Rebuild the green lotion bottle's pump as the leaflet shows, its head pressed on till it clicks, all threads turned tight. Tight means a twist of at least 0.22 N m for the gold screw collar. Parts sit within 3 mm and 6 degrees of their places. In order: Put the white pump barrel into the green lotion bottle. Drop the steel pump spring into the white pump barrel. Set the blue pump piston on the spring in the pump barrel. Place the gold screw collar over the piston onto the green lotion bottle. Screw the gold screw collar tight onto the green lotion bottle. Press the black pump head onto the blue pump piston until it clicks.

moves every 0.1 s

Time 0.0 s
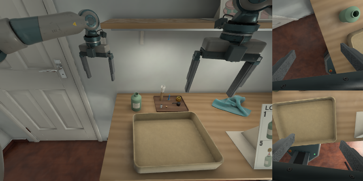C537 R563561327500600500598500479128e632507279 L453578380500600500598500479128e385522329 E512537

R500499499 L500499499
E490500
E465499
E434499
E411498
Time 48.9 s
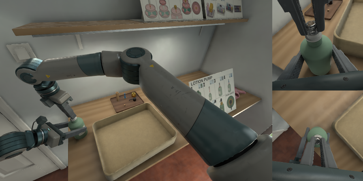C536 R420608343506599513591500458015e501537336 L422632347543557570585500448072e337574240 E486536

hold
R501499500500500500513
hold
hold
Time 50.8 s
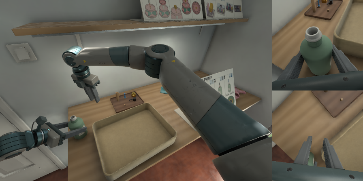C536 R443606373506599512591500458031e521537346 L422632347543557570585500448072e337574239 E486536

R543506558
R543507558500500500500
R543509558500500501500
R543511557
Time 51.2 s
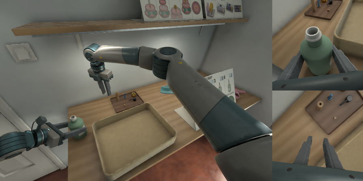C536 R455608391505599511591500458031e530540349 L422632347543557570585500448072e337574239 E486536

R543513557499500501500
R542517555
R541520555
R539526552
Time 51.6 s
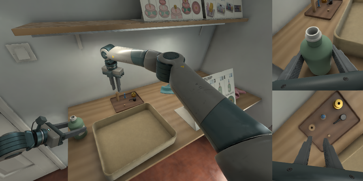C536 R467613406504599509591500459031e534545350 L422632347543557570585500448072e337574239 E486536

R537531548500500500500
R531532539
R523530528
R514522517
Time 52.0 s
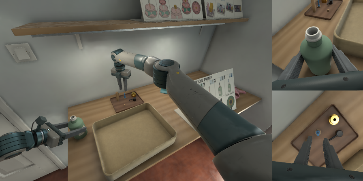C536 R477624421504600509591500459031e531552350 L422632347543557570585500448072e337574239 E486536

R508513508
hold
R502501500
hold
hold
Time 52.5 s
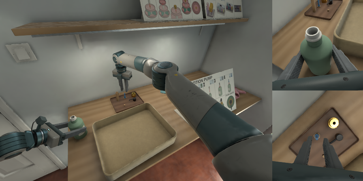C536 R478626422505599509591500459031e530554350 L422632347543557570585500448072e337574239 E486536

R501507499
R500515499500501500495
R500523499
R501524499500501500495
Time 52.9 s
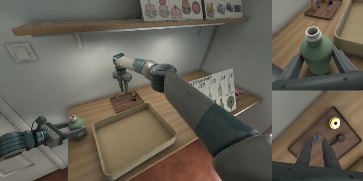C536 R478631422505599509591500458021e529557350 L422632347543557570585500448072e337574239 E486536

R501523499
R502520499
R501513499
hold
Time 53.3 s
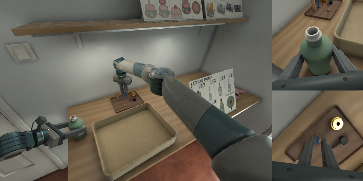C536 R478636423505599509591500458021e528561349 L422632347543557570585500448072e337574239 E486536

hold
R502500498501499501487
hold
hold
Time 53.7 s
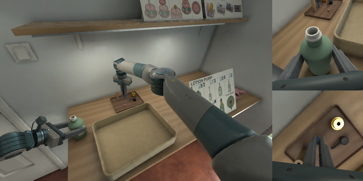C536 R478637423504599510591500458008e529561350 L422632347543557570585500448072e337574239 E486536

R502499499500500500500
hold
hold
R501497498
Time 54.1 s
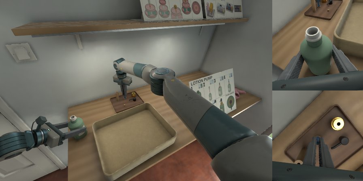C536 R478637423504599510591500458008e529561350 L422632347543557570585500448072e337574239 E486536

R501487498
R501474496501500501500
R497458490502500501500
R493447481503500502500
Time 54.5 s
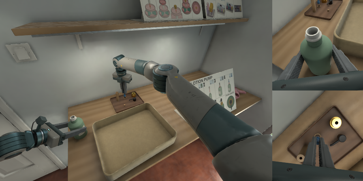C536 R477629421504599511591501458008e532557351 L422632347543557570585500448072e337574239 E486536

R484444469504500502500
R477447459504500502500
R470455450504500501500
R466463445503500501500
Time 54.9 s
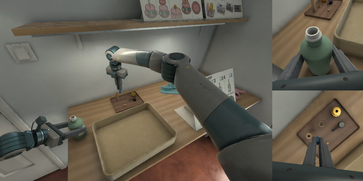C536 R470614410502599516591505458008e540546352 L422632347543557570585500448072e337574239 E486536

R462471441
R460476439501500501500
R458481438e478483493
R458483438e475482491
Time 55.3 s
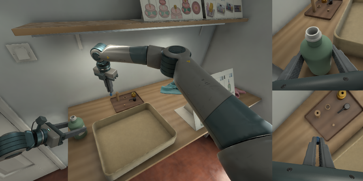C536 R457606391502598518591506458008e538539351 L422632347543557570585500448072e337574239 E486536

R458486438e471485490
R458487438
R457489438
R456490439
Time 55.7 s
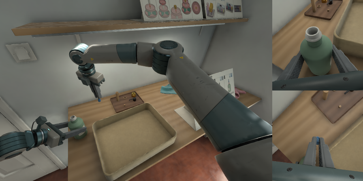C536 R443603373502598518591506458008e528534347 L422632347543557570585500448072e337574239 E486536

R456491439499500500500
R456492439498500500500
R456492440497500499500
R457492443496500499500
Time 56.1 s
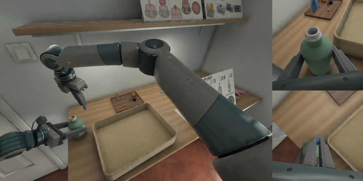C536 R429600354502599516591505458008e515532342 L422632347543557570585500448072e337574239 E486536

R463493452494500498500
R471495464494500498500
R482497478495500499500
hold
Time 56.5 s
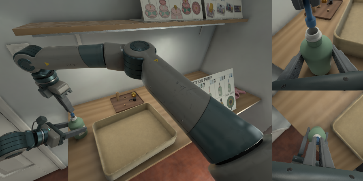C536 R420599344505599510591500458008e503532336 L422632347543557570585500448072e337574240 E486536

hold
hold
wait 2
R501500499
R502502500
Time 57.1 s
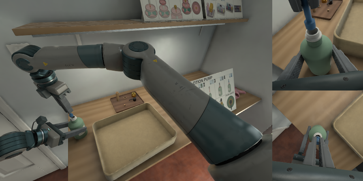C536 R420599343504599510591500458008e502532336 L422632347543557570585500448072e337574240 E486536

R502504500
R502505500
R502506499
R501506499
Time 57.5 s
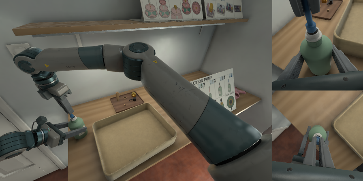C536 R420601343504599510591500458008e503533336 L422632347543557570585500448072e337574240 E486536

R501506499
R501506499
R501507499
R502507499
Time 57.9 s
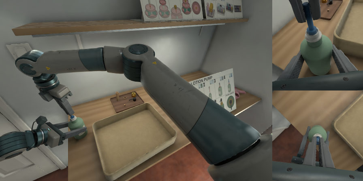C536 R420603343504599510591500458008e503535336 L422632347543557570585500448072e337574240 E486536

R501507500
R501506500
R501504500
hold
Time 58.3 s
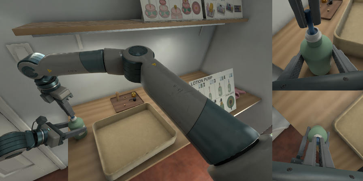C536 R420605343504599510591500458008e503536337 L422632347543557570585500448072e337574239 E486536

hold
hold
R502499499500500500514
hold
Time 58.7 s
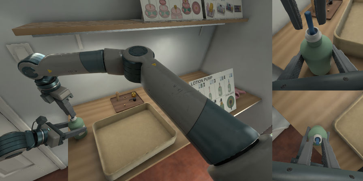C536 R420605343504599510591500458022e503536337 L422632347543557570585500448072e337574240 E486536

hold
R501499499
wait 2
R501497499501500501500
R501488499506500503500
R502479500510500505500
R506478502512500506500
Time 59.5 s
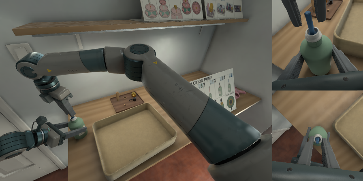C536 R420603343502599514591504458022e504534337 L422632347543557570585500448072e337574239 E486536

R512482506510499505504
R523491518506498503500
R534497530503497501505
R543501543501496500500
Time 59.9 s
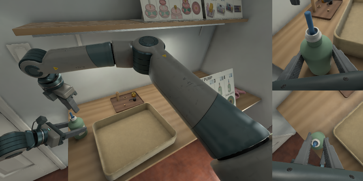C536 R425599348498597523591511460031e512529340 L422632347543557570585500448072e337574240 E486536

R549503550501496499504
R551504554500495499500
R552505556499495499504
R552505557499495498500
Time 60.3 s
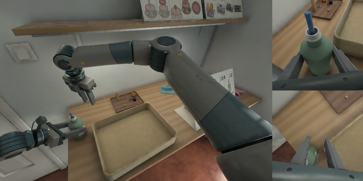C536 R440600363497597523593511465039e527531346 L422632347543557570585500448072e337574239 E486536

R552506558499495498504
R551507557499495498500
R551508557498496498504
R551510557498496498500
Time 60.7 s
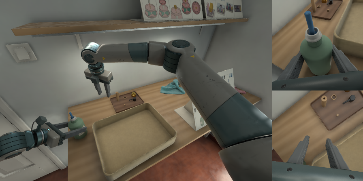C536 R455603381498598521595509470047e541535350 L422632347543557570585500448072e337574239 E486536

R550511558498496498504
R550513558498495498500
R549515557498495498504
R549519556498495498500
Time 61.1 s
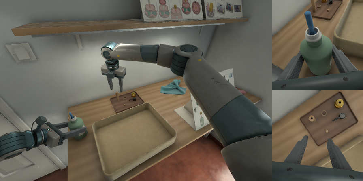C536 R470607399499598518597506474055e549539352 L422632347543557570585500448072e337574239 E486536

R548522555498496498504
R547528554497496498500
R545533552497496498503
R541540548497496498500
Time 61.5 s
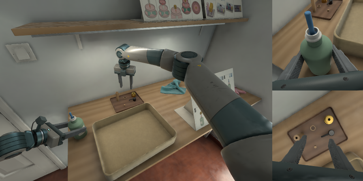C536 R484615416500599514598503479062e551546353 L422632347543557570585500448072e337574239 E486536

R536544542497497498500
R528543532498498498500
R520536522499498498500
R511524512500499499500
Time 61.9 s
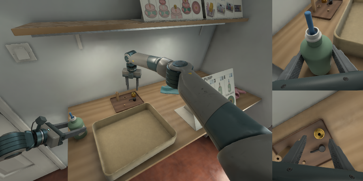C536 R494628428501599510598500482062e545555353 L422632347543557570585500448072e337573239 E486536

hold
hold
hold
R501500499
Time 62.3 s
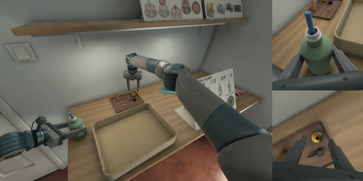C536 R495631430502599510598500482062e543557353 L422632347543557570585500448072e337574239 E486536

hold
R501501499
R501508500
R501516500500500500494
R501523500
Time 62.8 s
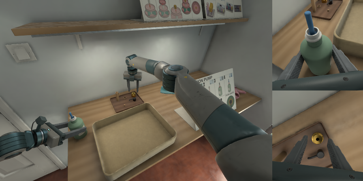C536 R495634430502599510598500482056e542559353 L422632347543557570585500448072e337574239 E486536

R501524500500500500495
R502524499
R502521499
R501514499
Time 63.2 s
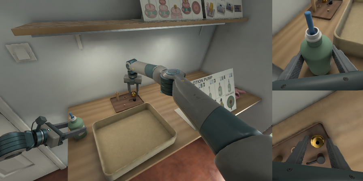C536 R495642430502599510598500482051e541563352 L422632347543557570585500448072e337574239 E486536

hold
hold
R501500498500500500481
hold
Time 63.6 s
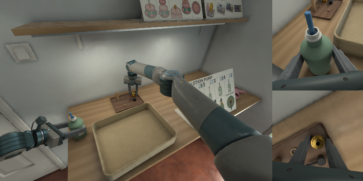C536 R495643430502599510598500482038e540565352 L422632347543557570585500448072e337574239 E486536

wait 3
R502499498500500500493
R502497498500500500504
R502488498
R501476497501500501500
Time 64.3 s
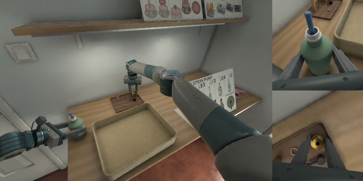C536 R495642430502599510598500482038e540564352 L422632347543557570585500448072e337574239 E486536

R498459492502500501500
R493446486503500502500
R486440476503500502500
R479442467503500502500
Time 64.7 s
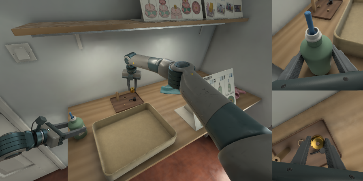C536 R492626426501599514598502482038e548555353 L422632347543557570585500448072e337574239 E486536

R471449458502500502500e515465499
R466456453502500502500
R462463448502500502500
R460469446
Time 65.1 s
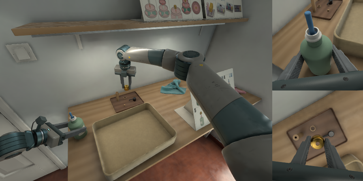C536 R482613412499599517598504482038e553544353 L422632347543557570585500448072e337574239 E486536

R458474444501499501500
R456478444
R455481444501500501500
R454484444
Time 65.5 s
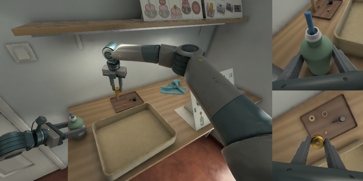C536 R468606396498598518598505483038e550539352 L422632347543557570585500448072e337574239 E486536

R454485443
R454487443
R454487443
R453488443
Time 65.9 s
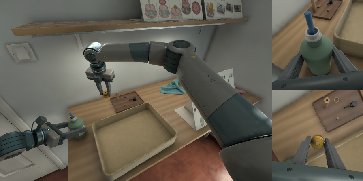C536 R453602378498598519598505482038e540535350 L422632347543557570585500448072e337574239 E486536

R453489443499499500500
R453490444
R452490444498500499500
R452490445498500499500
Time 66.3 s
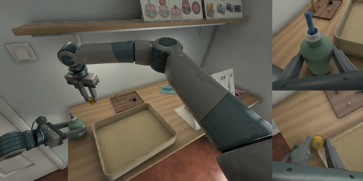C536 R438599361499598518598504483038e526532346 L422632347543557570586500448072e337574239 E486536

R452491446497500499500
R454492449496500499500
R460494458495500499500
R468496468494500498500
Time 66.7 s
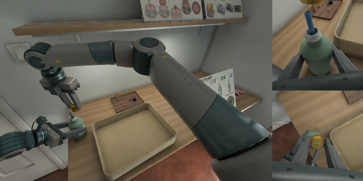C536 R424597347501599514598502482038e511531340 L422632347543557570586500448072e337574240 E486536

R480498481
hold
hold
R501499498
hold
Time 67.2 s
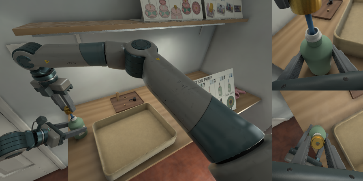C536 R420597343502599510598500482038e504531336 L422632347543557570586500448072e337574240 E486536

hold
hold
R501501499
R501503500
R501505500
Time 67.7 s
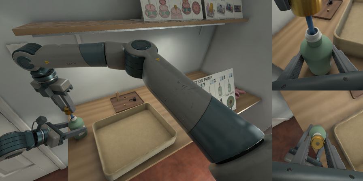C536 R420598343502599510598500482038e504532336 L422632347543557570585500448072e337574240 E486536

R501506500
R502507499
R502507499
R502507499
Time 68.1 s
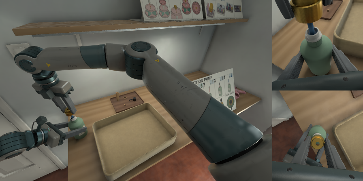C536 R420600343502599510598500482038e504533337 L422632347543557570585500448072e337574240 E486536

R501506500
R501506500
R501507499
R501507499
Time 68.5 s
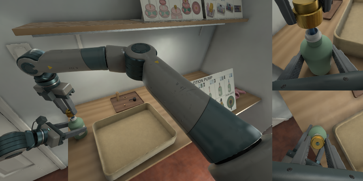C536 R420602343502599510598500482038e504534337 L422632347543557570585500448072e337574240 E486536

R501507499
R501506499
R501506499
R501506499
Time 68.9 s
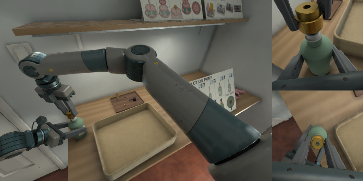C536 R420604343502599510598500482038e504536337 L422632347543557570585500448072e337574239 E486536

R502507499
R502507499
R502507499
R501507500
